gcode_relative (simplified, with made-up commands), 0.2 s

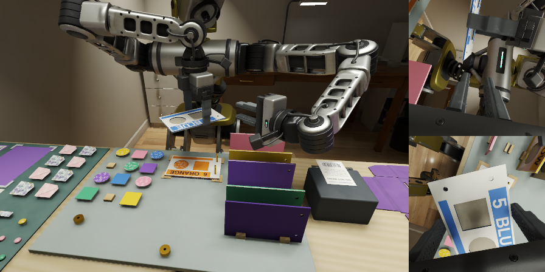R 308 53 176, 0 0 -100, 78 63 0, 99. L 326 177 199, -70 -70 -10, -10 -4 99, 22. Base. Camera 896 184 445, -85 -16 -49, -17 98 -2

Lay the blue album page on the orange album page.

T1 G91 G1 X15.2 Y-6.8 Z-31.6 A0.0 B0.1 C-8.3 S86.0
T2 G91 G1 X1.8 Y21.9 Z1.9 A3.5 B-7.1 C-3.2 S22.3
